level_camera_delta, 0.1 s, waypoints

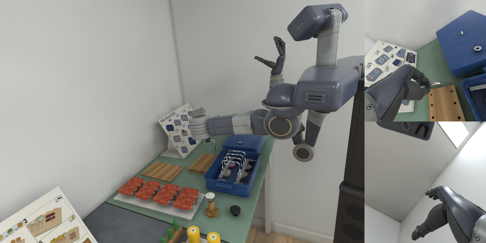R 400 64 1094, -54 -74 40, 66 -67 -34, 96, tips 15 -12 123, 21 106 124, 4 106 125, -13 107 122, -28 104 102. L 82 562 1212, 0 100 0, -21 0 -98, 0, tips 15 -44 124, 24 -52 125, 7 -52 125, -10 -41 58, -22 -41 52. Base. Camera 694, -4 33 94, 99 13 0

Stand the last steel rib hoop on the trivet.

R500500500500499500500t500500500i500500500r500500500 L500462490500499499500t501493498i499504499m500503499r500500499l500500500 B500500500
